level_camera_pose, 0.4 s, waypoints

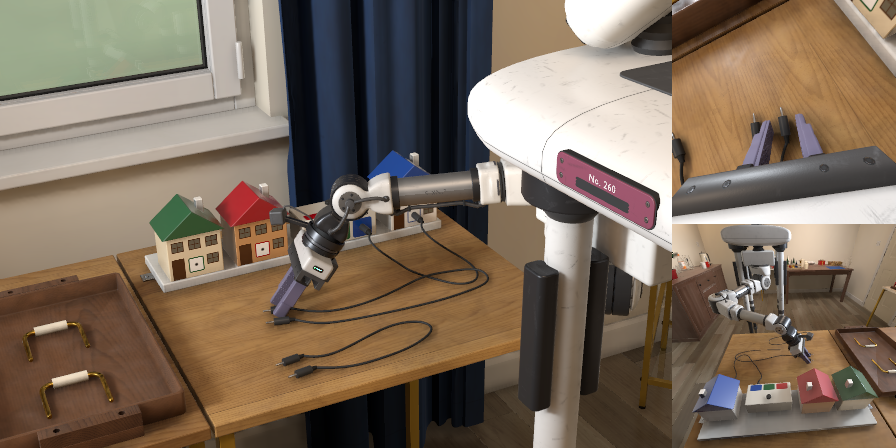R -131 862 1537, -56 82 -10, -16 1 99, 32. Base. Camera 878, -2 42 91, 100 4 0
R467716634444582490484501599032 B500500500

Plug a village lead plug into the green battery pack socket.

R467716634444582490484501599000
